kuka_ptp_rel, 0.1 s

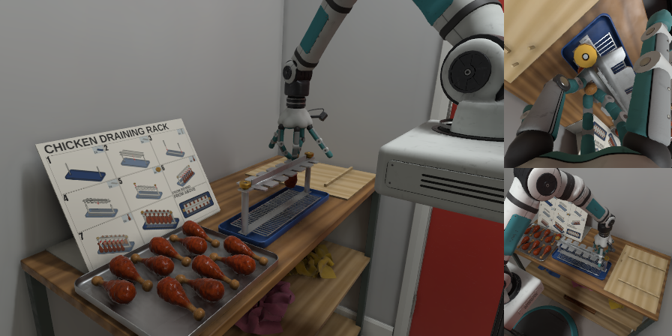R joints 23 37 102 0 40 -115, 556 -206 933, -1 0 -100, -4 100 0, 16, tips 0 -18 148, 107 -35 134, 10 14 148, -8 11 146, -103 -33 137. Torso joints 745. Base. Camera 0 747 1234, 57 -76 -30, -79 -61 2

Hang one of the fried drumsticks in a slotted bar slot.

GRIP(18.0)
SET_middle({middle_x 1.4, middle_y 0.6, middle_z -0.6})
